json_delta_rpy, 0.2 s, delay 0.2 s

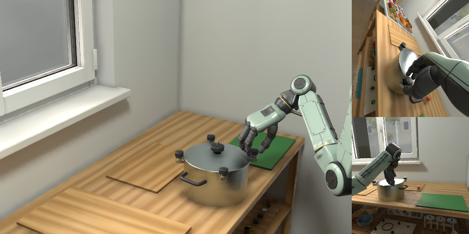R 471 -35 940, 22 2 -98, 38 92 10, 31, tips 20 32 148, 31 81 150, 8 81 150, -13 48 80. Base. Camera -448 1210 1662, 67 -64 -37, -68 -73 2

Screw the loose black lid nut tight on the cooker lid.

{"arm": {"position": {"x": 0.1, "y": -0.1, "z": 0.4}, "rotation": {"roll": 0.0, "pitch": 0.0, "yaw": -1.2}, "grip": 0.25, "thumb": {"thumb_x": -0.1, "thumb_y": 1.6, "thumb_z": 0.5}, "index": {"index_x": 0.0, "index_y": -2.9, "index_z": 0.0}, "middle": {"middle_x": 0.0, "middle_y": -2.6, "middle_z": 0.0}}}
